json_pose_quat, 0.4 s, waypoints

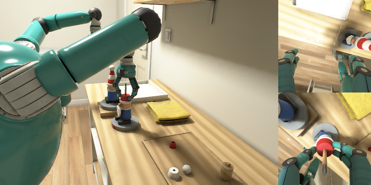R 443 43 155, -1 1 -100, 60 -80 -1, 38, tips 0 -28 146, 12 28 147, -12 27 146. L 432 376 262, 0 0 -100, 0 -100 0, 126, tips 0 75 145, 12 -74 147, -12 -74 147. Base. Camera 43 -727 499, 49 80 -35, 86 -51 3
{"right": {"position": [0.443, 0.043, 0.155], "rotation": [0.005, -0.949, -0.316, 0.003], "gripper": 0.038, "thumb": [0.000, -0.028, 0.146], "index": [0.012, 0.028, 0.147], "middle": [-0.012, 0.027, 0.146]}, "left": {"position": [0.432, 0.376, 0.262], "rotation": [0.000, -1.000, -0.001, -0.002], "gripper": 0.126, "thumb": [0.000, 0.075, 0.145], "index": [0.012, -0.074, 0.147], "middle": [-0.012, -0.074, 0.147]}, "base": [0.000, 0.000, 0.000]}

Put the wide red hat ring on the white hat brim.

{"right": {"position": [0.443, 0.043, 0.154], "gripper": 0.050, "thumb": [0.000, -0.035, 0.146], "index": [0.012, 0.034, 0.147], "middle": [-0.012, 0.032, 0.146]}}
